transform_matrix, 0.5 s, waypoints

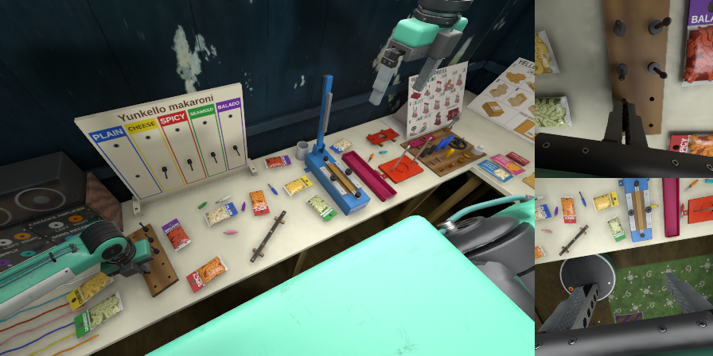R 395 -442 520, 0 0 -100, 1 -100 0, 110. L 477 220 59, 0 0 -100, 0 -100 0, 5. Base. Camera 135 -22 747, 57 -28 -78, -43 -90 1
right matrix: 1.000 0.008 -0.003 0.395 0.008 -1.000 -0.003 -0.442 -0.003 0.003 -1.000 0.520; gripper: 0.110
left matrix: 1.000 -0.005 -0.002 0.477 -0.005 -1.000 -0.004 0.220 -0.002 0.004 -1.000 0.059; gripper: 0.005
base: 0.000 0.000 0.000

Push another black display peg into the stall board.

right matrix: 1.000 0.008 -0.004 0.394 0.008 -1.000 -0.003 -0.442 -0.004 0.003 -1.000 0.520
left matrix: 0.962 -0.003 0.274 0.483 -0.004 -1.000 0.002 0.207 0.274 -0.003 -0.962 0.124; gripper: 0.000
